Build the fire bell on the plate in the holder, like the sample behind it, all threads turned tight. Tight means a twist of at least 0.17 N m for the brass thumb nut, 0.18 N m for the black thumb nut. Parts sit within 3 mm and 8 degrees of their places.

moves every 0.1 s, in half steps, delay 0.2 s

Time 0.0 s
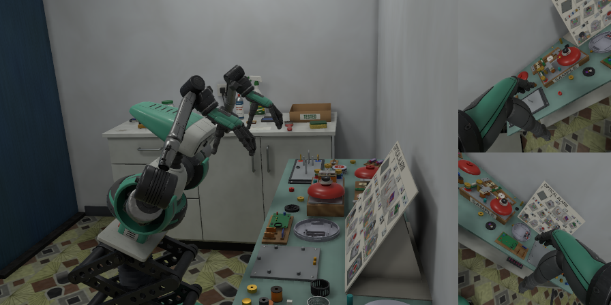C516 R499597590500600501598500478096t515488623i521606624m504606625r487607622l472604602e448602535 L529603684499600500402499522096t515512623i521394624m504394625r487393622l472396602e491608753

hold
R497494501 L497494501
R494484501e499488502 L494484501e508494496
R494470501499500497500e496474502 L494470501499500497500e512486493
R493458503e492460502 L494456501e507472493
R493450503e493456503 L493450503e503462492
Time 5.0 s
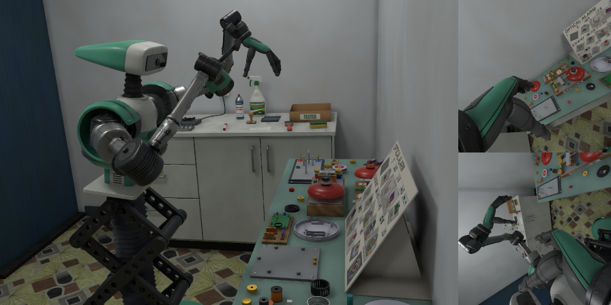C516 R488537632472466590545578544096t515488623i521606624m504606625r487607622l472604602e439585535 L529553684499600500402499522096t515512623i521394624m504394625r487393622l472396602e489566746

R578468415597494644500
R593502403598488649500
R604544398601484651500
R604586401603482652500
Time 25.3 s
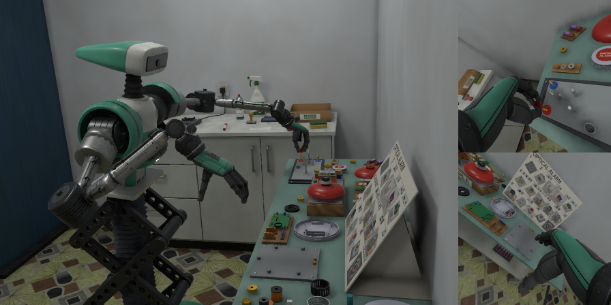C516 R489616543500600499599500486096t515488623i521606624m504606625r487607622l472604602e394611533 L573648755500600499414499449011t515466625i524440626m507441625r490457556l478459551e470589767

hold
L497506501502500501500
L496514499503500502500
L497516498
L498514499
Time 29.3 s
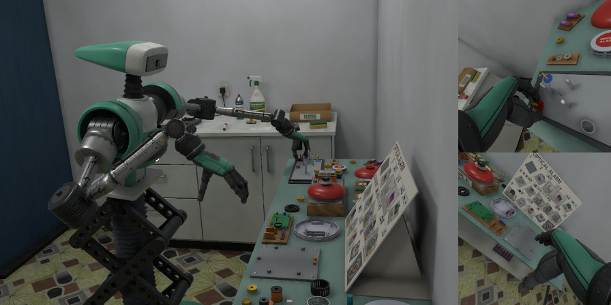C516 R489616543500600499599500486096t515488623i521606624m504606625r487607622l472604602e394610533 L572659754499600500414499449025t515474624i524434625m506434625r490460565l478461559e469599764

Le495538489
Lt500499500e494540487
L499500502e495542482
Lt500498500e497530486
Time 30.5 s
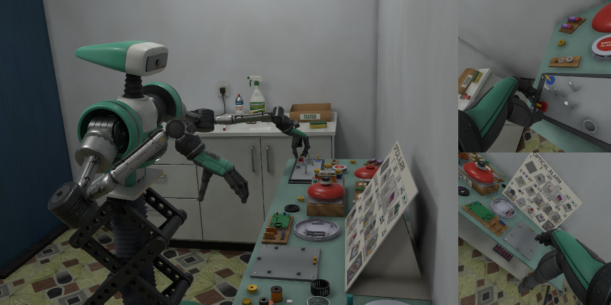C516 R489616543500600499599500486096t515488623i521606624m504606625r487607622l472604602e394611533 L572653755499600500414499449024t515473625i524434625m506434625r490460566l479461559e468609761

L472458460500526500500
L462480448500536500500
L457486442500538500500
L454490438500538500500
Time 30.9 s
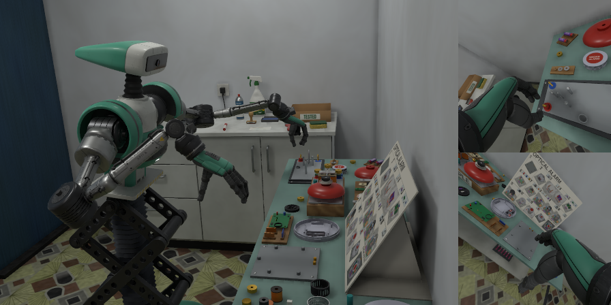C516 R489616543500600499599500486096t515488623i521606624m504606625r487607622l472604602e394611533 L568639748499600501409500459025t515473624i524433625m506433625r490460566l479461559e464603766

L454492438500536500500
L458494443499534502500
L466494451499530502500
L480496472499518502500
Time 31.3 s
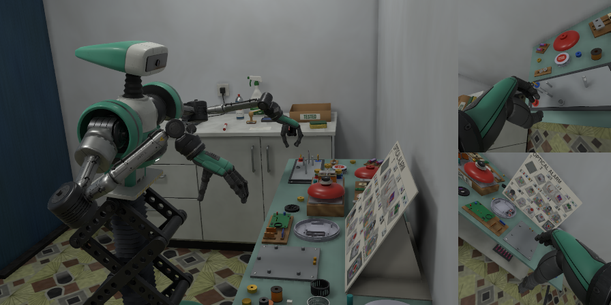C516 R489616543500600499599500486096t515488623i521606624m504606625r487607622l472604602e394611533 L559637736500600501401500484025t515473624i524433625m506433625r490460566l479461559e459599771

L492498490
hold
L500500500498500499500
hold
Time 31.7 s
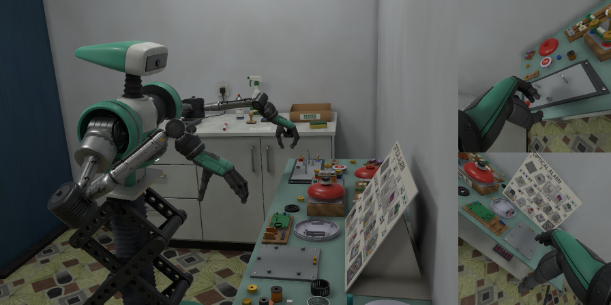C516 R489616543500600499599500486096t515488623i521606624m504606625r487607622l472604602e394611533 L555637731499600501400499495025t515473624i524433625m506433625r490460566l479461559e458597772

hold
B501501499
B505505492
B514513480
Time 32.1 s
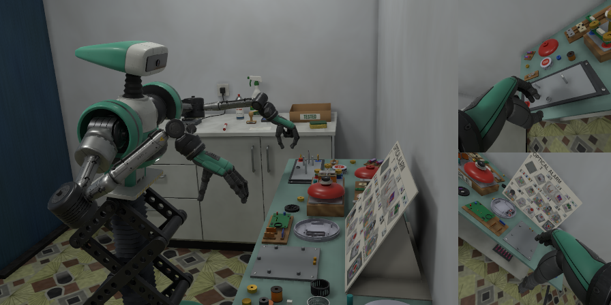C516 R489616543500600499599500486096t515488623i521606624m504606625r487607622l472604602e394611533 L555637731500600500400500495025t515473624i524433625m506433625r490460566l479461559e457597772

B524522465
B533529453
B538534445
B540535443
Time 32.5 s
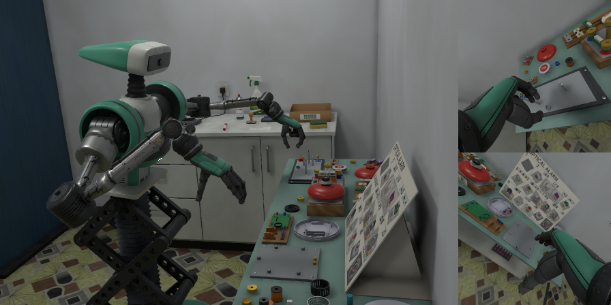C516 R488616541500600499598500480096t515488623i521606624m504606625r487607622l472604602e393611540 L567636724500600500400500502025t515473624i524433625m506433625r490460566l479461559e477597772

B537533446
B532528453
B524521464
B514513479
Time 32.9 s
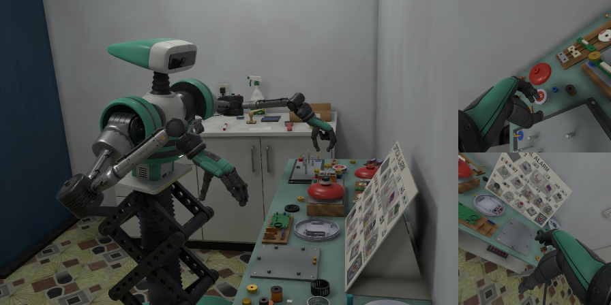C516 R490616540499600499594500465096t515488623i521606624m504606625r487607622l472604602e394611552 L596637708499600500401499517025t515473624i524433625m506433625r490460566l479461559e512597769

hold
hold
hold
hold
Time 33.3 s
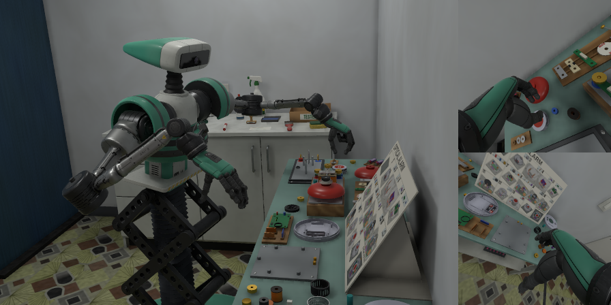C516 R489616538499600499592501460096t515488623i521606624m504606625r487607622l472604602e394611555 L605637701499600500403499522025t515473624i524433625m506433625r490460566l479461559e521597768

hold
L504502501
hold
hold
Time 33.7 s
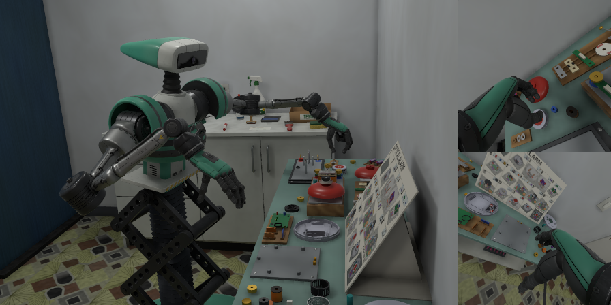C516 R489616538499600499592500460096t515488623i521606624m504606625r487607622l472604602e394611555 L604637701500600500403500522025t515473624i524433625m506433625r490460566l479461559e520597768

hold
hold
L502526494
L502552489
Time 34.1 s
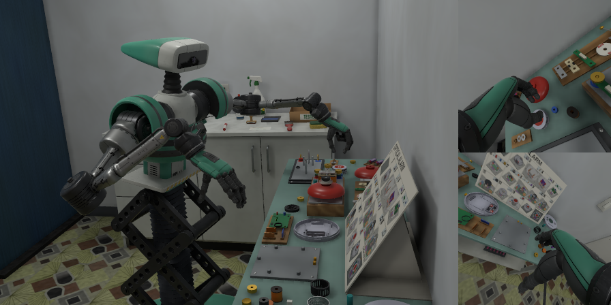C516 R489616538499600499592500460096t515488623i521606624m504606625r487607622l472604602e394611555 L604637701500600500403500522025t515473624i524433625m506433625r490460566l479461559e521597768

L499566490
L499558497
L499536502
L500514500
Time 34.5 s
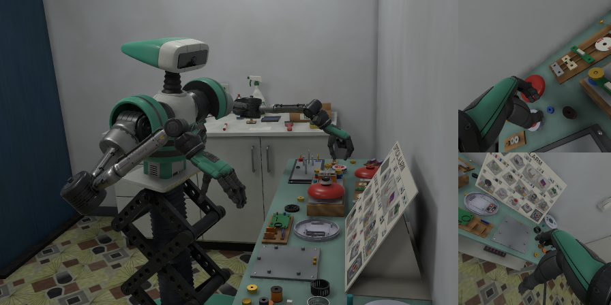C516 R489616538499600499592500460096t515488623i521606624m504606625r487607622l472604602e394611555 L604647700500600501403499522025t515473624i524433625m506433625r490460566l479461559e520601766

hold
hold
hold
hold
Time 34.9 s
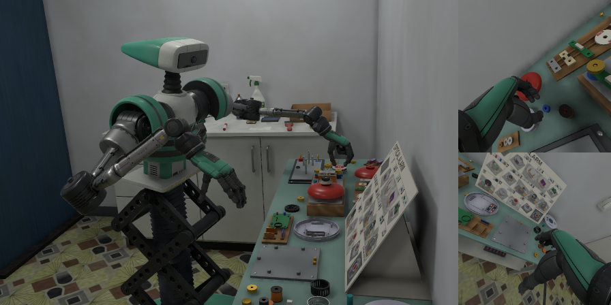C516 R489616538499600499592500460096t515488623i521606624m504606625r487607622l472604602e394611555 L604650700500600501403500522025t515473624i524433625m506433625r490460566l479461559e520602766

L499518502
L500536500
L498546499
L500542500
L500534500
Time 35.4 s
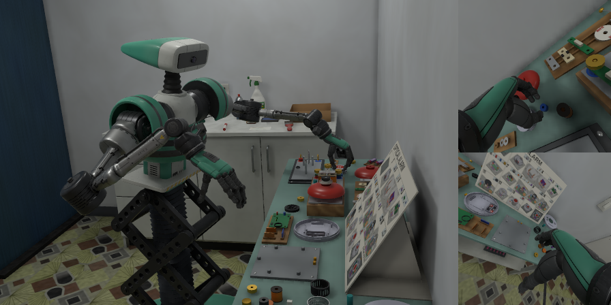C516 R489616538499600499592500460096t515488623i521606624m504606625r487607622l472604602e394611555 L604656700500600501403500522025t515473624i524433625m506433625r490460566l479461559e520604766

L500522500
L500510500
hold
hold
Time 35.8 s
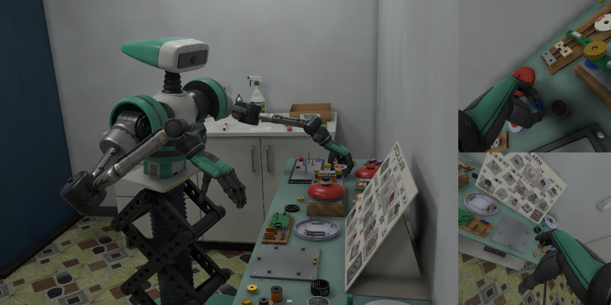C516 R489616538499600499592500460096t515488623i521606624m504606625r487607622l472604602e394611555 L604661700500600501403500522025t515473624i524433625m506433625r490460566l479461559e519606765

Lt500498500i500502500m500502500
Lt500496500i500504500m500505500
Lt500496500i500505500
Lt500496500i500505500m500505500
Lt500497500i500505500m500505500
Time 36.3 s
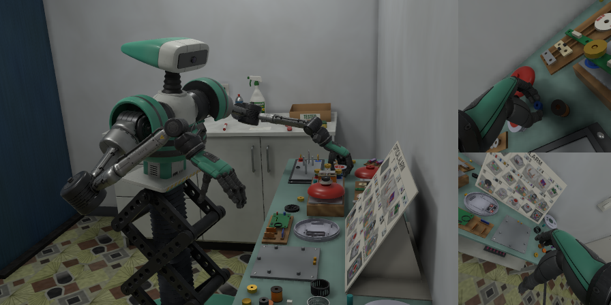C516 R489616538499600499592500460096t515488623i521606624m504606625r487607622l472604602e394611555 L604661700500600501403500522019t515470624i524437625m506437625r490460566l479461559e519606765

Lt500497500i500505500m500505500
Lt500501500i499500500m500505500
Lt500496499i499502499m500501499r500500499
Lt501490497i499504498m500502498r500500498l500500498
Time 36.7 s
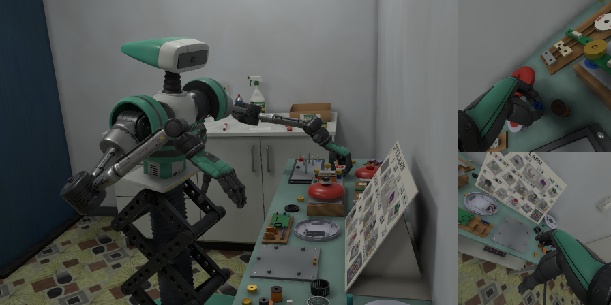C516 R489616538499600499592500460096t515488623i521606624m504606625r487607622l472604602e394611555 L604661700500600501403500522014t515470625i524441626m506441626r490460566l479461559e519606765

Lt501488497m500502498r500500497l501500497
Lt501490497m500503498r500500497
Li499505499m499504499r500500497l501499497
Lm499505498r500500497
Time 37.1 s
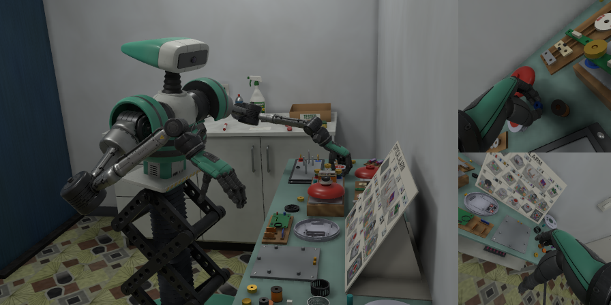C516 R489616538499600499592500460096t515488623i521606624m504606625r487607622l472604602e394611555 L604661700500600501403500522012t515467624i524440625m507440625r491460563l479461557e519606765

Lt501491498i499506498r500500497l500500498
Li499507498r500500497l500500498
Lt501490498l500500498
Lt502489497r499499497l500499498
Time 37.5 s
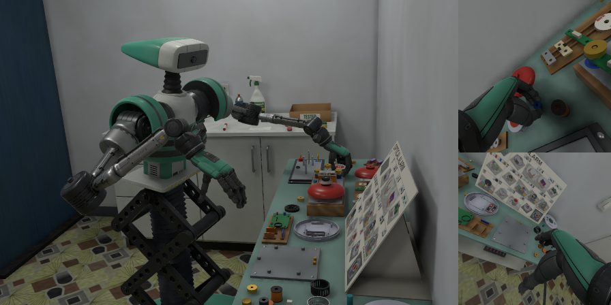C516 R489616538499600499592500460096t515488623i521606624m504606625r487607622l472604602e394611555 L604661700500600501403500522011t515467624i524441625m506441625r491460560l479460554e519606765

Ll500499498
hold
Lt502489496m500505498r500499499l500499499
Li498507497e496516495
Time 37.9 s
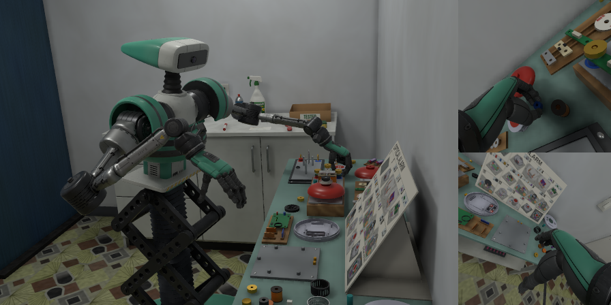C516 R489616538499600499592500460096t515488623i521606624m504606625r487607622l472604602e394611555 L604661700500600501403500522011t515467624i524441626m506441625r490459557l479459552e519606765

Lt502488496r500498499e491534489
Li498508497e487548484
Le484550480
L499500502e488538482
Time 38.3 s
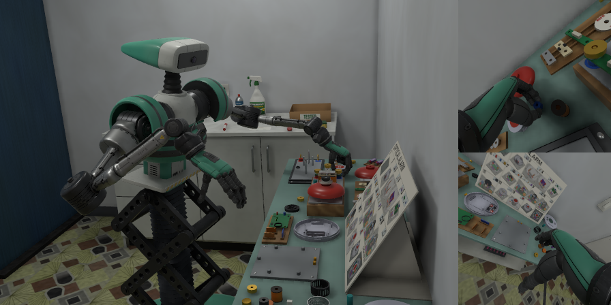C516 R489616538499600499592500460096t515488623i521606624m504606625r487607622l472604602e394611555 L604661700500600501403500523011t515467624i524441625m506442625r490458556l478458551e518609764

Lt502487496e494518491
hold
L500500500
hold
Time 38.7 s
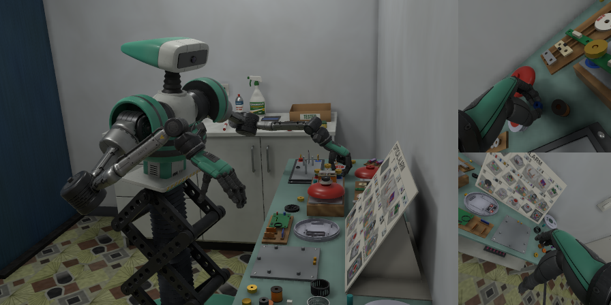C516 R489616539499600499592500460096t515488623i521606624m504606625r487607622l472604602e394611555 L604661700500600501403499523011t515467624i524441625m506442625r490458556l478458551e516617761

hold
L500482500
L500456500
L498430511500502500500
L493414529502504501500
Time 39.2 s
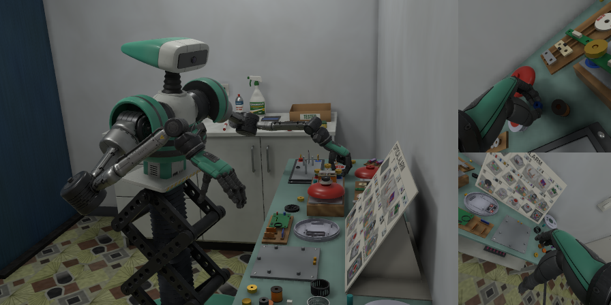C516 R489616538499600499592500460096t515488623i521606624m504606625r487607622l472604602e394611555 L604659700500600500403500523011t515467624i524441625m506442625r490458556l478458551e516616762

L485428555502508501500
L480454578500514500500e457458553
L474482593499518502500e438494543
L473494602499518502500
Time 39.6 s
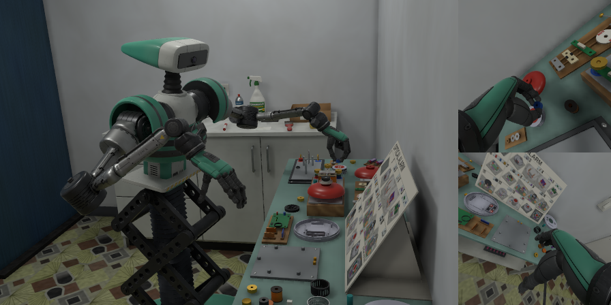C516 R489616538499600499592500460096t515488623i521606624m504606625r487607622l472604602e394611555 L603645705500600501403500525011t515467624i524441625m506442625r490458556l478458551e515608767

L474500608499516502500
L473504609500516500500
L473504609500516500500
L474504608502516501500
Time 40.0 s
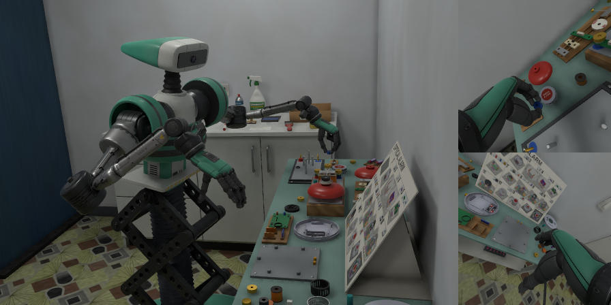C516 R489616538499600499592500460096t515488623i521606624m504606625r487607622l472604602e394610555 L596643728499600500408500538011t515467624i524441625m506442625r490458556l478458551e499613773

L479512589501514503500
L485526559501510503500
L492528531
hold
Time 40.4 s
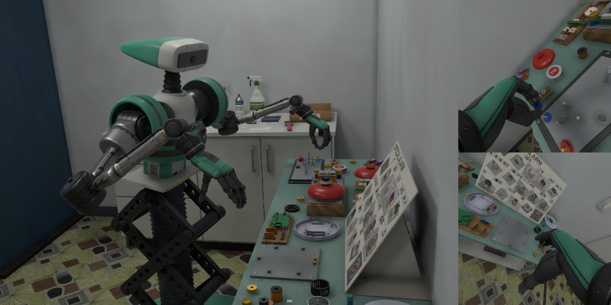C516 R489616539499600499592500460096t515488623i521606624m504606625r487607622l472604602e394610555 L592644746499600499412500547011t515467624i524441625m506442625r490458556l478458551e492617774

hold
hold
hold
L500500500
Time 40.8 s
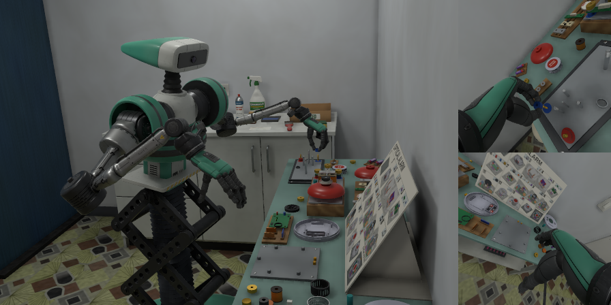C516 R489616538499600499592500460096t515488623i521606624m504606625r487607622l472604602e394610555 L591647750499600499413499549011t515467624i524441625m506442625r490458556l478458551e491618773

L501502498
L501508498501500498500
L502512497
L501514498
L501510498498500499500
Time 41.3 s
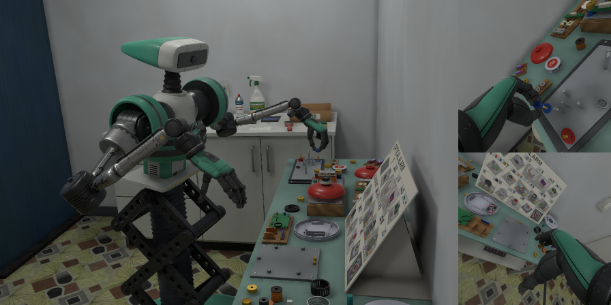C516 R489616538499600499592500460096t515488623i521606624m504606625r487607622l472604602e394610555 L591648749499600500413499549011t515467624i524441625m506442625r490458556l478458551e490618773

L500510500
L500510500
L500510500
L500506500
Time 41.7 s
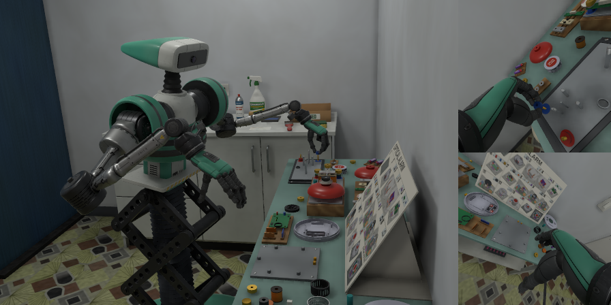C516 R489616538499600499592500460096t515488623i521606624m504606625r487607622l472604602e394610555 L591650749500600500413500549011t515467624i524441625m506442625r490458556l478458551e490619773

hold
hold
L500516500
L500530500
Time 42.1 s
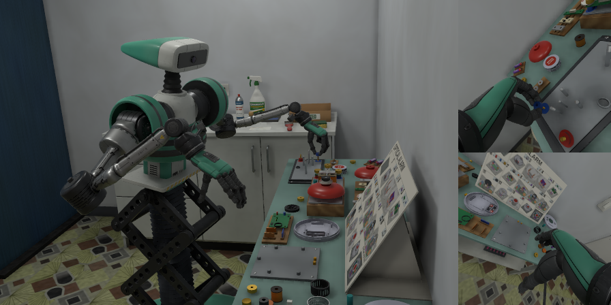C516 R489616538499600499592500460096t515488623i521606624m504606625r487607622l472604602e394610555 L591652749500600499413500549011t515467624i524441625m506442625r490458556l478458551e490620772

L500532500
L500524500t501491497i498507498m500503499
L500514500t500497499i499502499m500501499
Lt500501500i500499500m500499500
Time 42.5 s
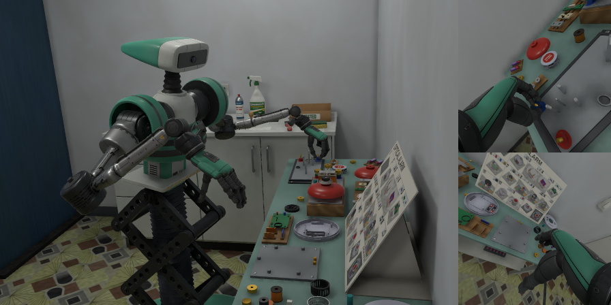C516 R489616538499600499592500460096t515488623i521606624m504606625r487607622l472604602e394610555 L591657749500600499413500549011t515467624i524441625m506442625r490458556l478458551e489621772

Lt500501500
Lt500501500i500498500m500498500
Lt500502500i500498500m500497500
Lt500504500i500496500m500495500
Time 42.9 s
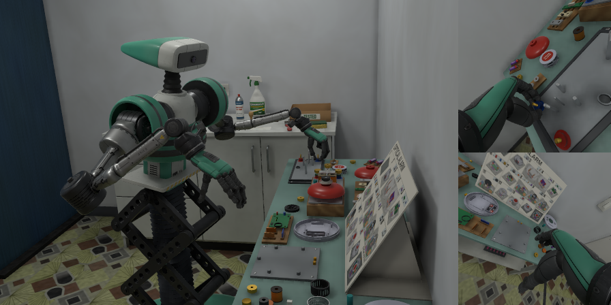C516 R489616538499600499592500460096t515488623i521606624m504606625r487607622l472604602e394610555 L591658749500600500413500549014t514469624i524439625m506440625r490458556l478458551e489621772

Lm500497500
Lt501501500i500496500m500497500r500502503l500501503
Lt501500500m500498500r500502506
Lr500502506l501502506
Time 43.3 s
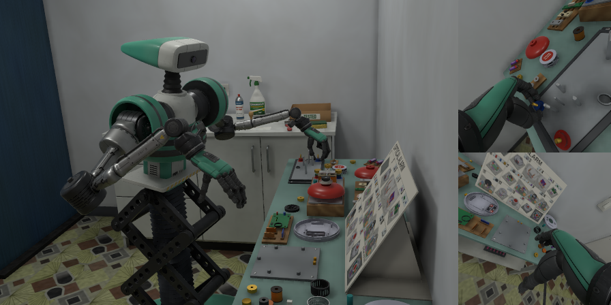C516 R489616538499600499592500460096t515488623i521606624m504606625r487607622l472604602e394610555 L591658749500600500413500549022t514472624i524435625m506436625r490458557l478459552e489621771

Lt500501501m501499501r500500503
Lr500500502l500500503
Lm500499500r500500502l500500502
Lr500500502l500500502
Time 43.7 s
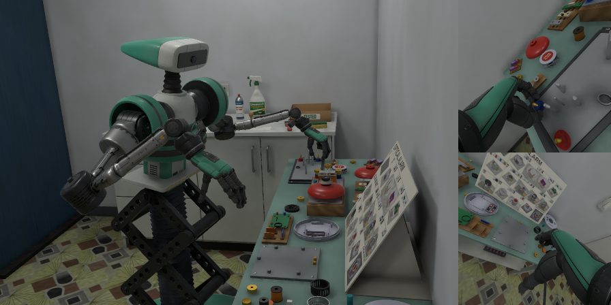C516 R489616538499600499592500460096t515488623i521606624m504606625r487607622l472604602e394610555 L591658749500600499413500549025t515473625i524433625m506434625r490460563l478460558e489621771

Lr500500502
Lr500500502
L500496500
L500484500
L500470500
L500464500
L500466500
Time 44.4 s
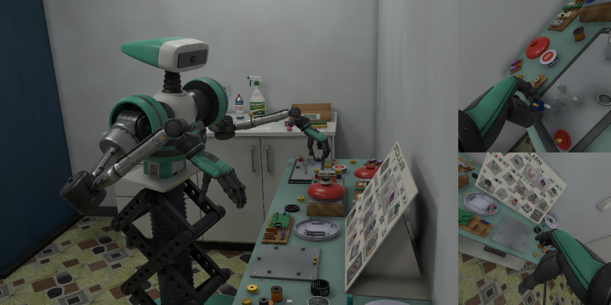C516 R489616538499600499592500460096t515488623i521606624m504606625r487607622l472604602e394610555 L591656749500600499413500549025t515473625i524433625m506433625r490460566l479460559e489621772

L500478500
hold
hold
hold
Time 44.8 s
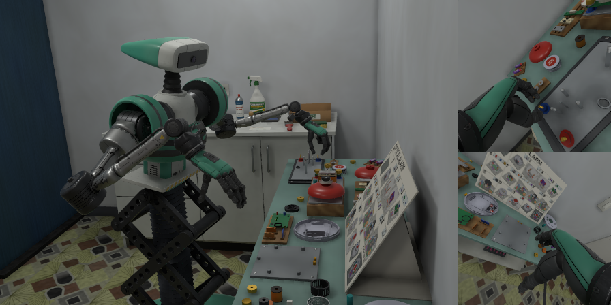C516 R489616538499600499592500460096t515488623i521606624m504606625r487607622l472604602e394610555 L591651749500600499413500549025t515473625i524433625m506433625r490460566l479460559e490619772

Lt500501500i500498501m500501500
Lt500509501i499489502m500507496
Lt500523502i497475502m499519478
Lt500533499i494468499m500520462
Lt501530497i495473496m501512460
Lt500518496i494486496m501504473
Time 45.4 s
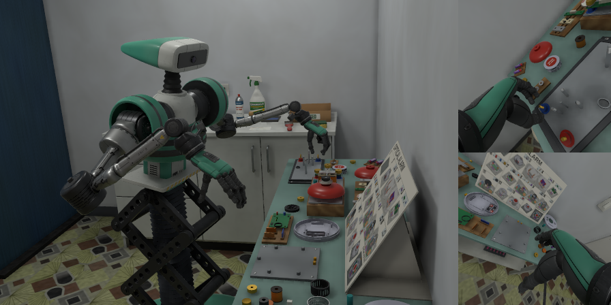C516 R489616538499600499592500460096t515488623i521606624m504606625r487607622l472604602e394610555 L591651749500600499413500549036t515483626i523421628m505443618r490460566l479460559e490620772

Lt500508498m500501489
Lm500501495
hold
hold
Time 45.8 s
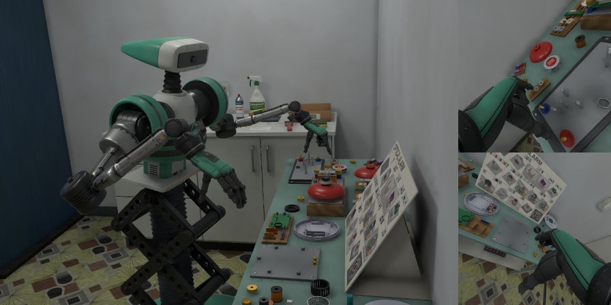C516 R489616538499600499592500460096t515488623i521606624m504606625r487607622l472604602e394610555 L591651749500600499413500549071t515512623i515396624m506456576r490460566l479460559e490620772

L501468498e506486509
L504436493t500497501i500503501
L516416472t500492501i500508501
L532422449500498500500t500489501i500512501
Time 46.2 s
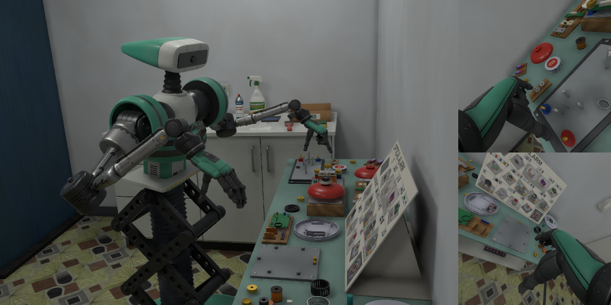C516 R489616539499600499592500460096t515488623i521606624m504606625r487607622l472604602e394611555 L592645749500600499413500548071t515512623i515397624m506456575r490460566l479460559e491617774

L550448425500494500500t500488501i500510500
L560480410500492500500t500488500
L561502404500492500500t500488500i500507499
L558510406500494500500t500489500i500510500e570400496
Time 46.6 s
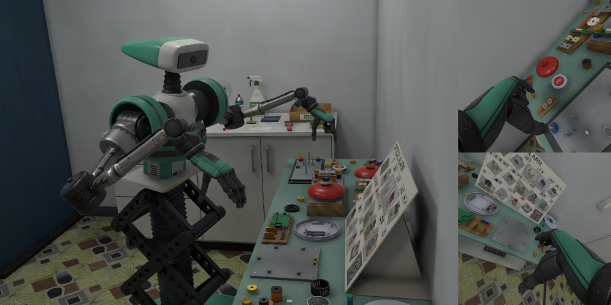C516 R489616538499600499592500460096t515488623i521606624m504606625r487607622l472604602e394611555 L601634735500600500411500546050t515498625i515410626m506456575r490460566l479460559e504607774

L546510423498496499500t500489500i500511500e561376495
L534508446498496499500t500490500i500511500e547340491
L524506456498494499500t500500499i500501500e543344471
L524508453t500495499i500506499m500500498r500500499l500500499
